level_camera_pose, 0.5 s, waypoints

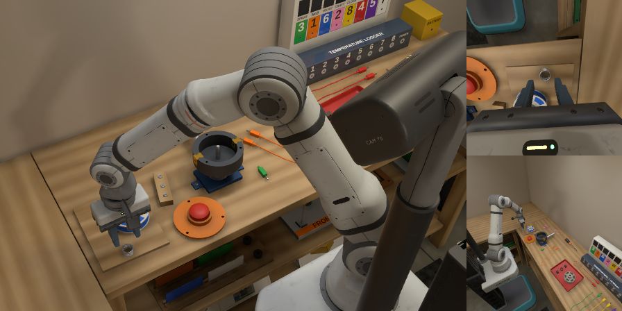R -208 1004 750, 0 100 1, -85 1 -53, 38. Base. Camera 1920, 2 71 71, 100 -2 0
R448751438500600501415501447038 B500500500

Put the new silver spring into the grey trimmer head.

R448761437500600501415500447038
